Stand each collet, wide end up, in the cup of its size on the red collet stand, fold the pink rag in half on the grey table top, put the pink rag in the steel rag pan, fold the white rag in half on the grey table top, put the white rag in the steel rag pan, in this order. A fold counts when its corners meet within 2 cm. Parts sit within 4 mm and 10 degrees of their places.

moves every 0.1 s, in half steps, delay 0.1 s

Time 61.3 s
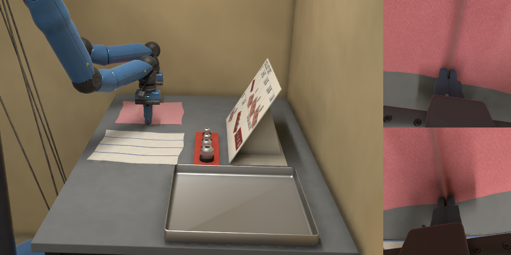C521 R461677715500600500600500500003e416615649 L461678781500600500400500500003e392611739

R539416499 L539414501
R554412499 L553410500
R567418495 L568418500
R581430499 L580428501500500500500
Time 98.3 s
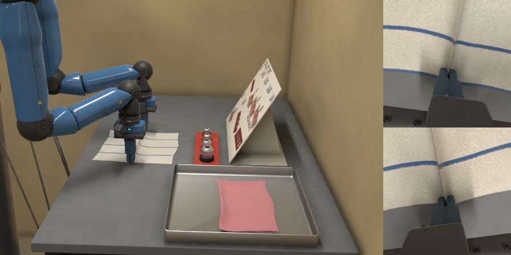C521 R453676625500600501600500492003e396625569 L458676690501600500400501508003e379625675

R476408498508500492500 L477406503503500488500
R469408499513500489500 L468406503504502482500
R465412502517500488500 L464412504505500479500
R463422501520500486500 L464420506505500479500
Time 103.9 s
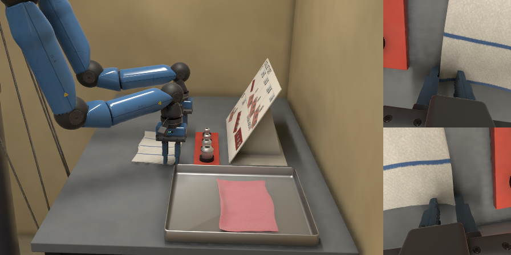C521 R487678622500600500600500491028e418621582 L492678688500600500400500508028e413619679

hold
hold
hold
hold
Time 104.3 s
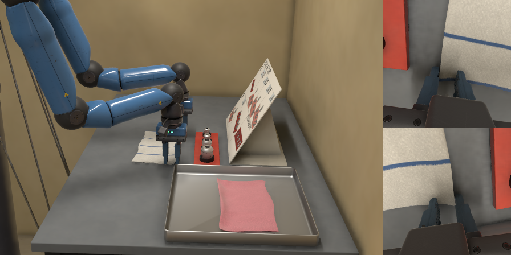C521 R487678622500600500600500491028e418621582 L492678689500600500400500508028e413619679

hold
R500500502 L500500502
hold
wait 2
R500482500501500504500 L499482498501500506500
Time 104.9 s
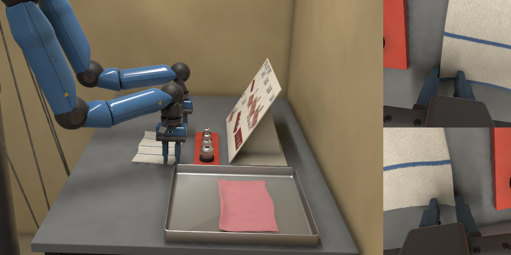C521 R487678622500600500600500491028e418621582 L492678689500600500400500508028e413619679

R500462500502500511500 L499462498501500513500
R503446497502500517500 L502446499502500519500
R506438493504498519500 L505440503503500521500
R508448492505498512500 L509448506503500513500
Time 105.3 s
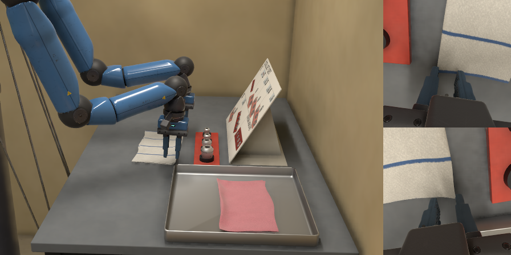C521 R487671622492600501599508491028e422620583 L492671688492600501401492508028e418617680

R508464494506500501500 L509464506
R503480497504500499500 L505480505
hold
hold
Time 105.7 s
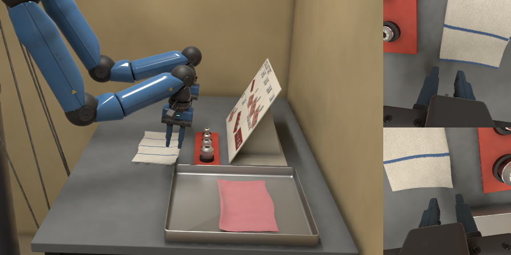C521 R489663620488599505599512492028e425619583 L494663690486599502401486508028e423615680

hold
hold
hold
R501520504499500498500 L501520494500500498500
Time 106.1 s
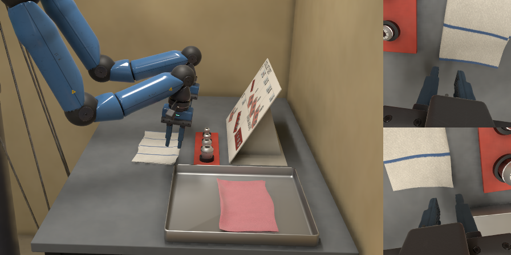C521 R489663620488599505599512492028e425619583 L494663690486599502401486508028e423615680

R504542511495500495500 L503542488499498494500
R501560515495500495500 L503560488498498493500
R501568515495500495500 L502566490498500493500
R500556510 L499554496
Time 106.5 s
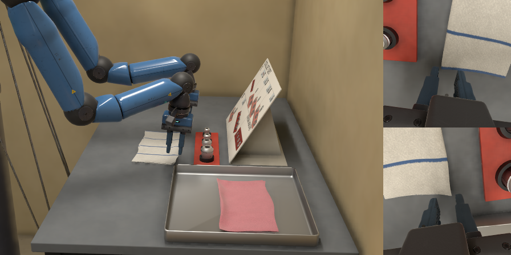C521 R489671622491600502599510492028e424619584 L494671688489599501401489507028e421616680

R499536504 L498536500
R498516500 L498518500
R498504500
hold
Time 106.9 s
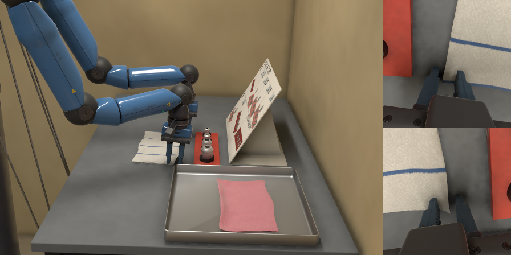C521 R489680624492600501599508492028e424619585 L495680687491600501401491508027e420616679

R498502500500500502472 L498502500500500500472
hold
hold
L498502500
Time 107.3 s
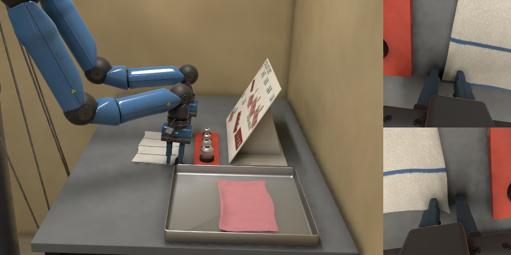C521 R489680624492600501599508492028e424619585 L495680687492600501401492508020e420616679

hold
hold
hold
hold
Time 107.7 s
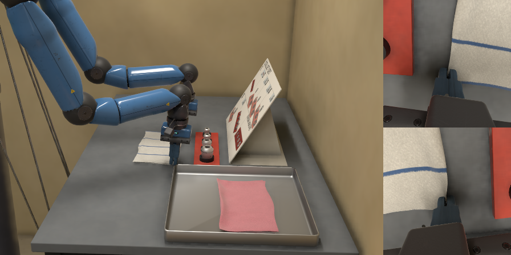C521 R488680624492600501599508492002e424619585 L495678687492600501401492508004e420616679

R501482502505500487500 L495492503501500488500
R499458504510500474500 L493468504500500473500
R491430504509500469500 L491438504500500467500
R485408505509500471500 L483412504501500469500
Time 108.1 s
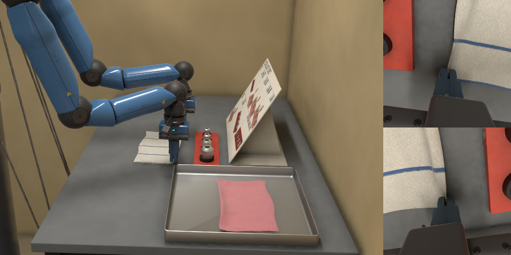C521 R489675624501600505600499492002e418621582 L494676688501600501400501508002e414619679

R481400504509500478500 L479402503502500476500
R481400504509500481500 L481400504501500480500
R481400504508500483500 L483400504500498482500
R481402502510500486500 L484400500500498482500
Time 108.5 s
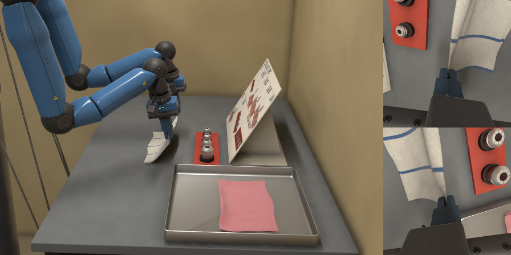C521 R485654625520597512598481491002e409624578 L490655688521598502403521508002e402623678

R490404491510500486500 L490404489502500484500
R500408475508498485500 L502410474502500484500
R523436448501500486500 L523436446497500487500
R547466423495502488500 L543466422493500494500
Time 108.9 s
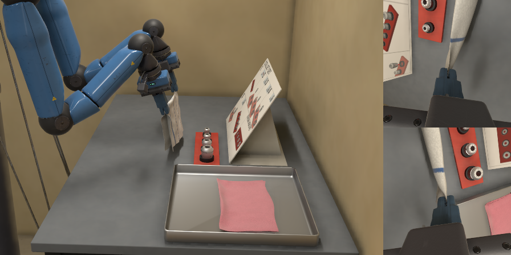C521 R482633623531593519595470490002e409624577 L488634686534594503406534507002e402623678

R560486414492502492500 L554484414491500502500
R562496412489502495500 L556494413492500506500
R560498412488502497500 L554498414492500506500
R558496413488502499500 L551498416494502509500
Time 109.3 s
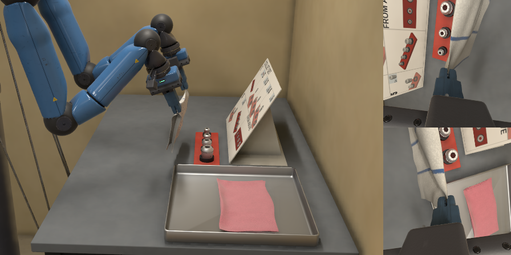C521 R494628605537592514593464491002e413623575 L499629668533594498406534505002e413619673

R556496413488502499500 L551496416495502511500
R556498413487500501500 L551496416497500512500
R556498413489500504500 L551498416499500514500
R556498413491502504500 L551498416501500515500
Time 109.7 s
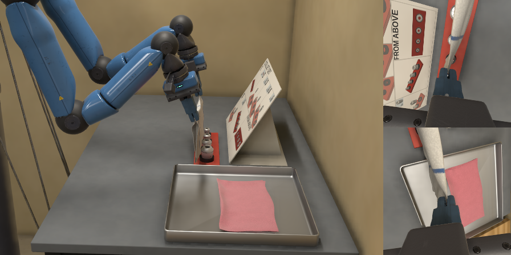C521 R507627585536593505593464494002e422621573 L511629649525597495403526505002e428611666

R558498413493502504500 L554498414495500511500
R556496413492500506500 L554496414489500504500
R554496414492500508500 L555494415489500493500
R553496416493502511500 L557494415489498485500
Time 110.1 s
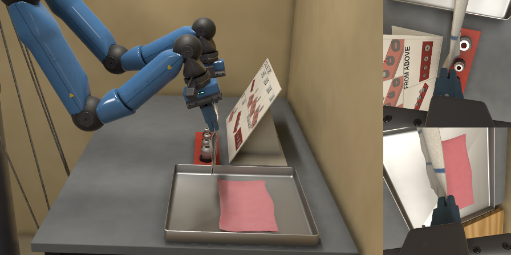C521 R520627565532595500595468495002e435616568 L523629629517598492402517504002e441599657

R553496416497500514500 L558494413490498483500
R553496416498500516500 L558496413490500483500
R553498416500500516500 L560496414490500483500
R553498416500500516500 L561496416490498481500
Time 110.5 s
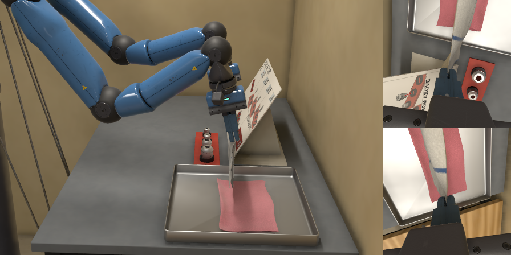C521 R532627547521598497598479496002e450606560 L536628610527595485404528502002e447590648

R550496421502500517500 L558494419490498481500
R544494428502498517500 L553494424490500481500
R534496444502498517500 L541492442492500482500
R523496462501500515500 L528494461492500484500
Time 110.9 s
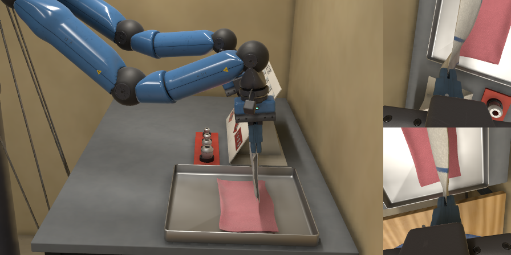C521 R543626529508600499600492497002e465590550 L549627592539590479408540499002e454575640

R510496484500500508500 L517496481
L505498497497500495500
hold
hold
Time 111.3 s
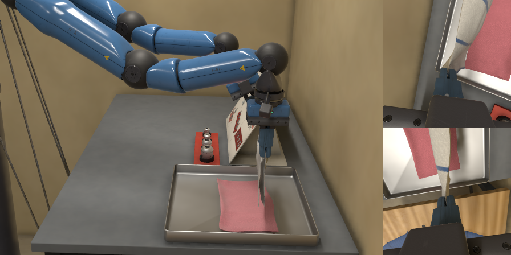C521 R547626523500600500600500497002e470580546 L553626586546586476412547497002e455571637

R500500500
hold
L502500500
hold
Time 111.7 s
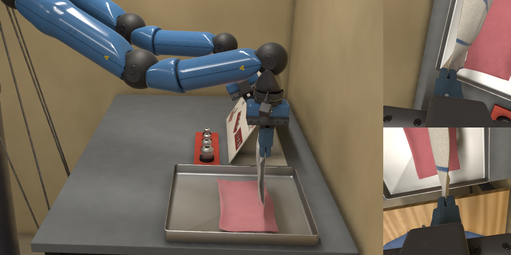C521 R547626524501600500600499497002e471580546 L552626586546585476412547497002e454571637

hold
hold
hold
L500500500
hold
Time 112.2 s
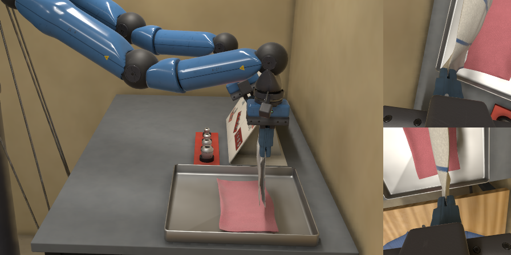C521 R547626524501600500600499497002e471580546 L553626586546585476412547497002e455571637

hold
hold
hold
hold
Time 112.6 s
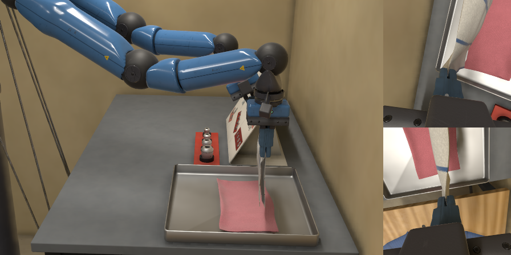C521 R547626524501600500600499497002e471580546 L553627586546585476412547497002e455571637

hold
R498520500 L493522502
R496542499 L485548505
R492564498 L472568506501500502500
R482574498500502502500 L460574505504500507500
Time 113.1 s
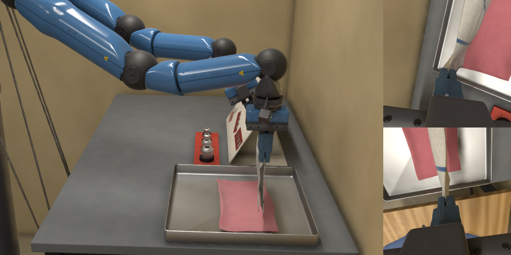C521 R546631523500600500600500497002e470581546 L551632587546585476412547497002e453574638

R457562500 L445558505506500516500
R432542502500500500500 L436534503511500523500
R419530503 L432522502514500526500
R417528505 L433520505514500528500
